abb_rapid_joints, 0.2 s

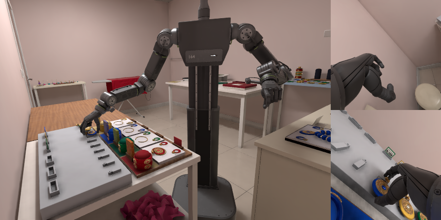R joints -18 28 31 86 19 -40 19, 355 -591 20, 11 -10 -99, 74 -65 15, 58, tips 13 5 104, 20 75 105, 5 75 106, -8 34 53, -18 33 48. L joints -11 43 -10 131 13 -51 31, 454 231 183, 37 -6 -93, -91 16 -37, 32, tips 13 -9 91, 13 -70 92, 6 -37 62, -8 -34 55, -18 -33 49. Torso joints 872. Base. Camera 1180 -4 378, -94 -20 -27, -19 98 -5
T_ROB_R: MoveAbsJ [-18.4,27.5,31.0,86.3,19.3,-39.9,18.7], vmax, fine, tool0;
T_ROB_R: g_MoveTo 57.7;
T_ROB_R: Set_thumb [12.7,4.6,104.4];
T_ROB_R: Set_index [20.2,75.2,105.3];
T_ROB_R: Set_middle [5.0,74.6,105.5];
T_ROB_R: Set_ring [-8.2,34.0,53.2];
T_ROB_R: Set_little [-18.0,33.3,48.1];
T_ROB_L: MoveAbsJ [-11.4,43.1,-10.0,131.2,13.0,-50.6,30.9], vmax, fine, tool0;
T_ROB_L: g_MoveTo 31.6;
T_ROB_L: Set_thumb [13.1,-9.0,90.9];
T_ROB_L: Set_index [13.1,-69.8,91.7];
T_ROB_L: Set_middle [5.6,-36.6,62.5];
T_ROB_L: Set_ring [-8.1,-33.6,55.4];
T_ROB_L: Set_little [-18.2,-32.9,49.5];
Set_torso [872.5];
Set_base [0.0,0.0,0.0];

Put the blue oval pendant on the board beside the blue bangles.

T_ROB_R: MoveAbsJ [-19.9,28.0,32.5,91.0,19.9,-43.7,19.5], vmax, fine, tool0;
T_ROB_R: g_MoveTo 54.0;
T_ROB_R: Set_thumb [12.7,6.7,104.4];
T_ROB_R: Set_index [20.0,74.3,105.4];
T_ROB_R: Set_middle [5.0,73.2,105.5];
T_ROB_R: Set_ring [-8.2,34.1,53.1];
T_ROB_R: Set_little [-18.1,33.2,48.0];
T_ROB_L: g_MoveTo 31.3;
T_ROB_L: Set_thumb [13.0,-9.1,91.4];
T_ROB_L: Set_index [13.1,-69.9,91.7];
T_ROB_L: Set_middle [5.6,-36.6,62.6];
T_ROB_L: Set_ring [-8.2,-34.1,55.0];
T_ROB_L: Set_little [-18.1,-32.9,49.5];
Set_base [0.2,-0.1,0.0];
